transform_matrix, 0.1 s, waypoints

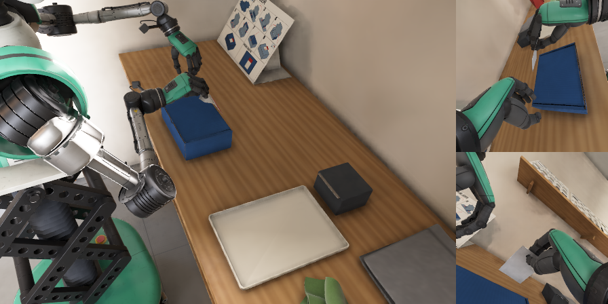R 507 14 951, 84 -10 -53, 52 -6 85, 0, tips 15 43 123, 20 52 125, 4 51 126, -12 43 119, -27 49 110. L 528 184 921, 0 0 -100, -42 91 0, 30, tips 15 -24 125, 21 -69 126, 4 -69 125, -13 -70 122, -28 -72 109. Base. Camera 54 -791 1573, 42 59 -69, 84 -54 5
right matrix: 0.119 0.524 0.844 0.507 0.993 -0.060 -0.103 0.014 -0.003 0.850 -0.527 0.951; gripper: 0.000; thumb: 0.015 0.043 0.123; index: 0.020 0.052 0.125; middle: 0.004 0.051 0.126; ring: -0.012 0.043 0.119; little: -0.027 0.049 0.110
left matrix: -0.906 -0.423 0.002 0.528 -0.423 0.906 0.000 0.184 -0.002 -0.001 -1.000 0.921; gripper: 0.030; thumb: 0.015 -0.024 0.125; index: 0.021 -0.069 0.126; middle: 0.004 -0.069 0.125; ring: -0.013 -0.070 0.122; little: -0.028 -0.072 0.109
base: 0.000 0.000 0.000

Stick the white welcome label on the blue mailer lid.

right matrix: 0.162 0.525 0.836 0.492 0.987 -0.086 -0.138 0.051 -0.001 0.847 -0.532 0.925; thumb: 0.020 0.074 0.106; index: 0.019 0.030 0.114; middle: 0.005 0.036 0.117
left matrix: -0.906 -0.423 0.003 0.528 -0.423 0.906 0.000 0.184 -0.002 -0.001 -1.000 0.922; gripper: 0.031; middle: 0.004 -0.070 0.125
base: 0.000 0.000 0.001
